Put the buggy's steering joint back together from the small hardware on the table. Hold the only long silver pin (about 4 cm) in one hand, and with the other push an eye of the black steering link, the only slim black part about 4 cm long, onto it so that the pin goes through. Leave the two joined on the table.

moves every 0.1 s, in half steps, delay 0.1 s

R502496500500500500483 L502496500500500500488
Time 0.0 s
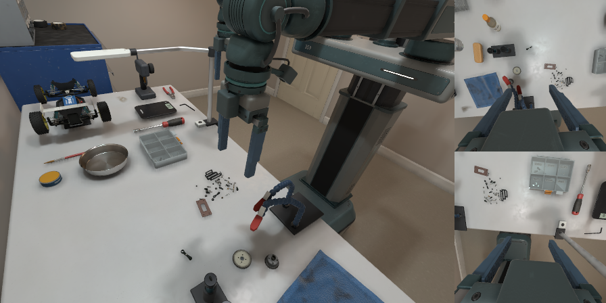C537 R501565434501600500443500583080e522502447 L508565328499600500443500582080e529502344

R503496494498496500500 L500496500498494500500
R506496483494492501467 L496496497496486497475
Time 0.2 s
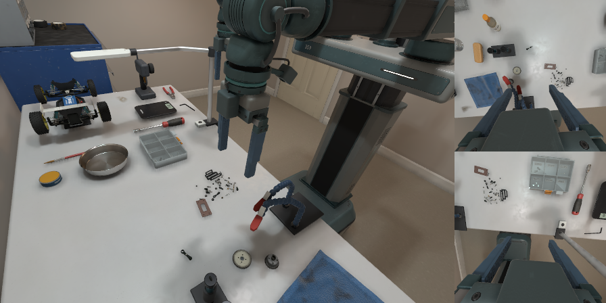C537 R501565433501600500443501582080e522502447 L507565328500600499442500581080e529502344

R509496463486482502500 L489496492491472493500
R514494439477472503460 L482494487483454492469
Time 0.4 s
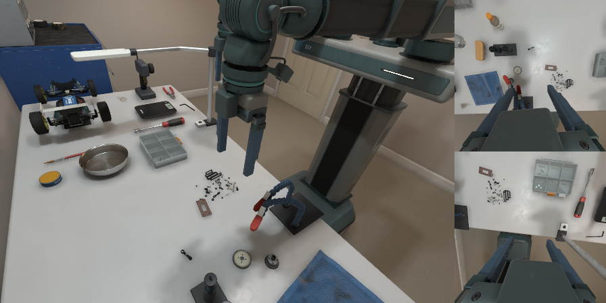C537 R502565429500600495438504578056e523502446 L506565328502600497435504576059e526502344

R519490418469462504500 L474492482475438492500
R523484406465456507472 L470488480471428492486
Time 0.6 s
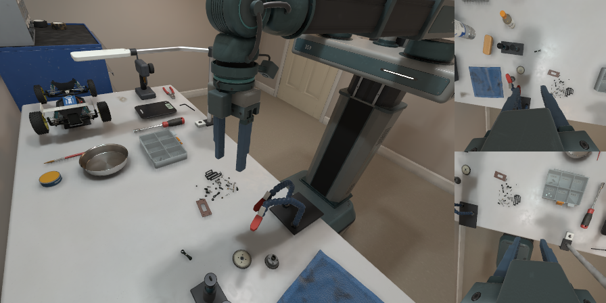C537 R504564421501599484428511568030e524502445 L503564326507599489420512558042e521502347

R524478400462454509500 L469484478466424495500
R524472398462454513494 L469480478462422499490
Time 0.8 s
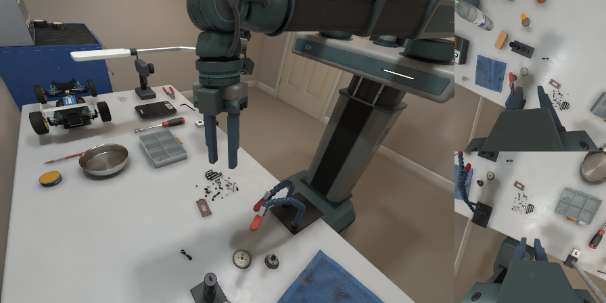C537 R507562410501596471417517553013e526502443 L500563323514597480407519532030e513502349

R524466402461456517500 L469474478459424502500
R524462402463458519500 L467470479457424506500
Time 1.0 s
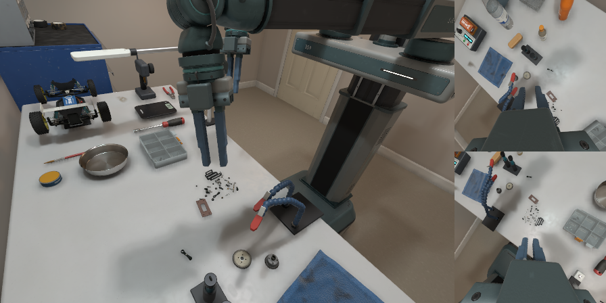C537 R509559399502591458408518535010e528502441 L496561320520593471402522501020e506502351

R521460410465464519500 L469468478456426512500
R519460420469468518500 L469464478453430516500
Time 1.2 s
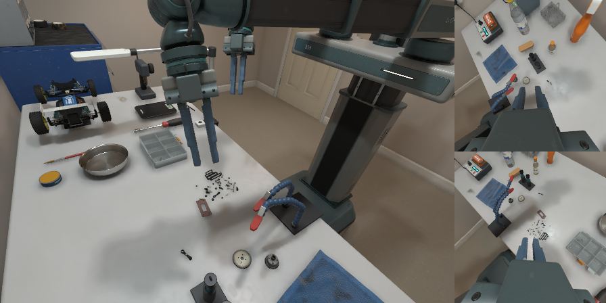C537 R511555389502585447403515520010e529502438 L493558318526589462406516471020e499502354

R516468442476476515500 L473462478453436516500
R511476463484486510500 L474464482457444516500
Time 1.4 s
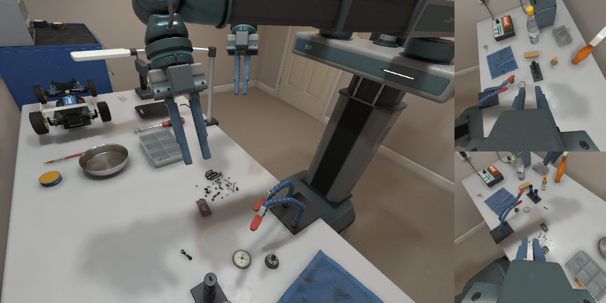C537 R513552382503580440401511509010e530502436 L489555315532583454415504448020e493502355

R507486481491492505500 L480470487466458513500
L489478492479474509500
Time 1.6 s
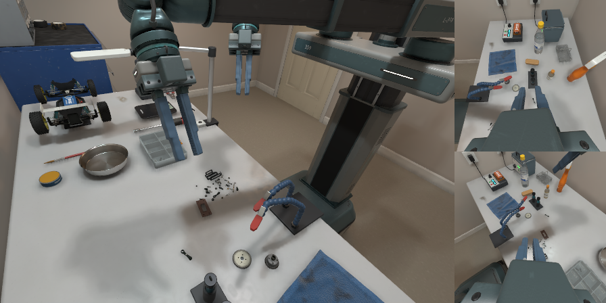C537 R514551379504578437401509506010e531502435 L487552314536578449425492434020e488502357

R502494500 L494486497489486507500
hold
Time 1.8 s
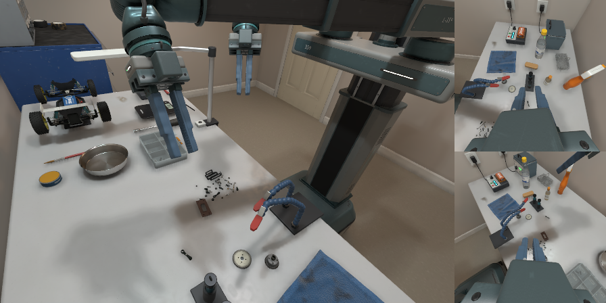C537 R514551379504577437401509505010e530502435 L486551313537577448429487431020e486502357

L502494500
hold
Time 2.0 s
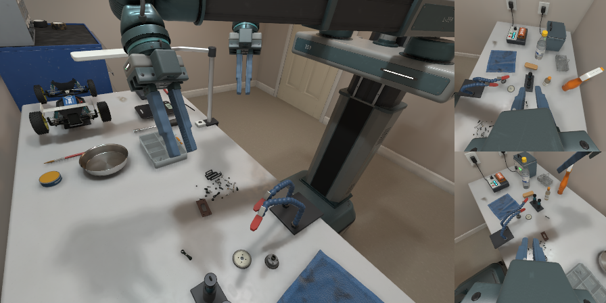C537 R514551379504577437401509505010e530502435 L486551313537577448429486430020e486502357

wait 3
R504496503 L504494503498500500500
hold
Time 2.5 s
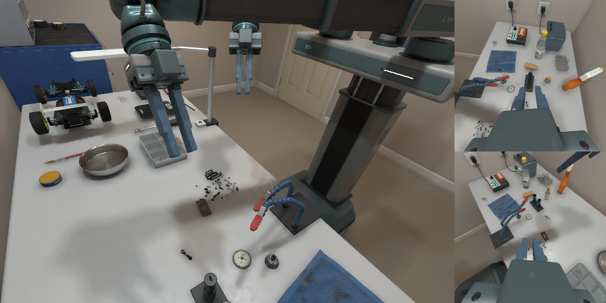C537 R514551379504577437401509505010e531502435 L486551313537577448429486431020e486502357

hold
hold
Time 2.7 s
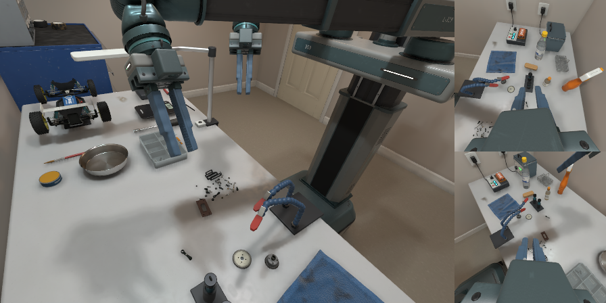C537 R514551380504577437401509505010e531502436 L486550313537576447429486431020e486502357

L502498500
R502500500 L502502500
R502508500e500512500 L502508500e498512498
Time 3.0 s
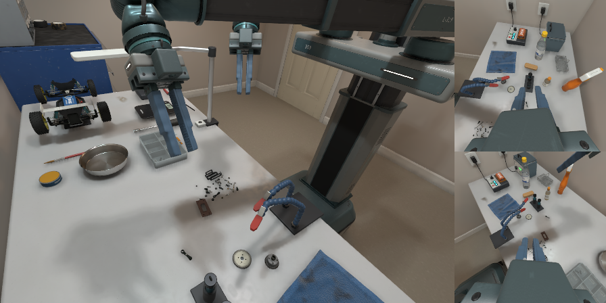C537 R514551380504577437401509505010e531502436 L486551313537577447429486431020e486502357

R502518500e500522500 L502518500e498522498
R502526500e502530500 L502526500e498530500
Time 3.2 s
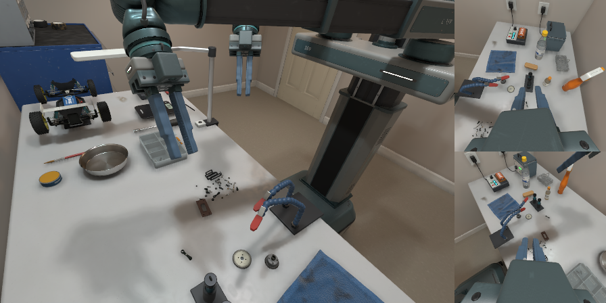C537 R514553379504577437401509505010e531504435 L486553313537577447429486431020e486504357

R502534500e502538500 L502534502e498538500
R502540500e500542498 L502540502e500542498
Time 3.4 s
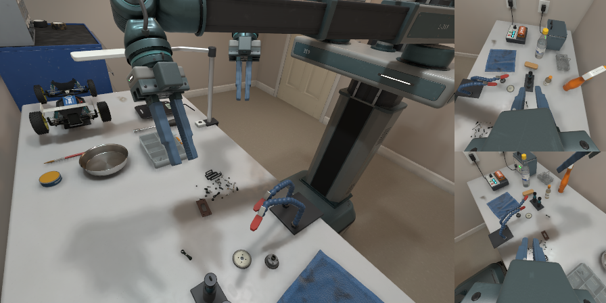C537 R514557379504577437401509505010e531508435 L486557313537577447429486431020e486508357

R502548502e501544496 L502548502e501544496
R502554502e501544494 L502554500e503544492
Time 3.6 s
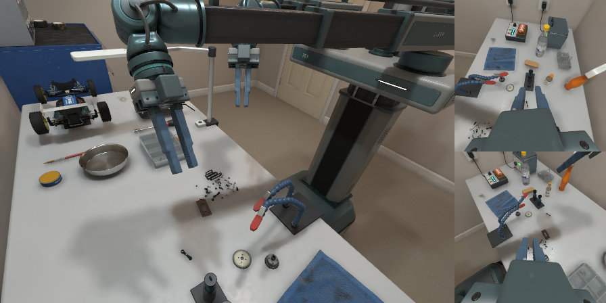C537 R514562380504578437401509505010e531513435 L486562313537577448429486431020e487513357

R502552500e501544494 L502552500e503544494
R502550500e501544496 L502550500e501544496
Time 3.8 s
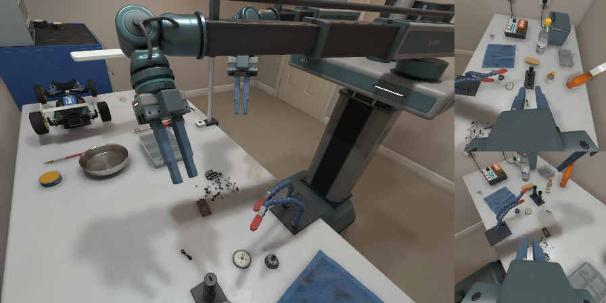C537 R514568379504579438401509505010e531518435 L486568313536578448430486430020e487518357

R502548502e500544500 L502546500e498544498
R502546502e500544500 L502546500e498544500
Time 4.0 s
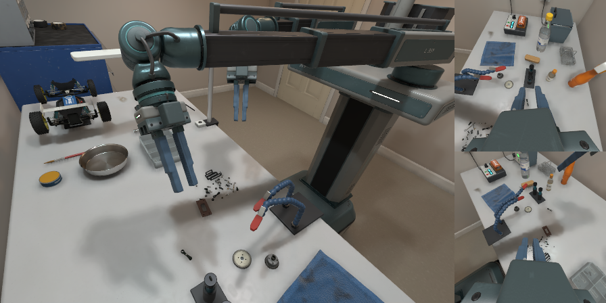C537 R514573380504579438401509505010e531523435 L486572313536578448430486430020e487523356

R502548500e500544498 L502548502e500544498
R502548500e500544498 L502550502e500544498
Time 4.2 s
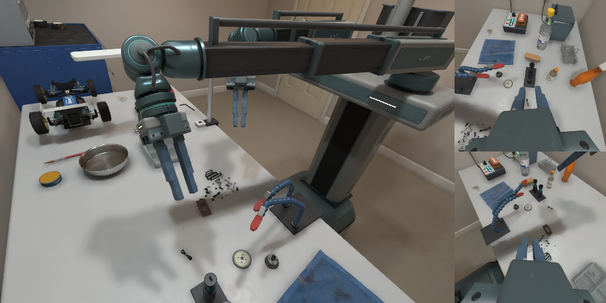C537 R514578380504579438401509506010e531528435 L486577313536578448430486430020e487528357

R502550500e500544498 L502548500e500544498
R502548502e500544498 L502548500e498544498
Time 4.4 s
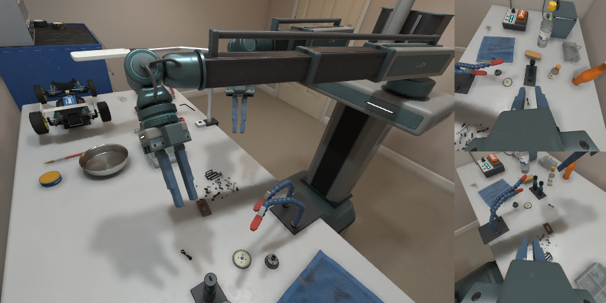C537 R514583379504579438401509506010e531533435 L486582313536578448430486430020e487533356

R502548502e500544500 L502548502e498544498
R500548502e500544498 L502548502e498544498
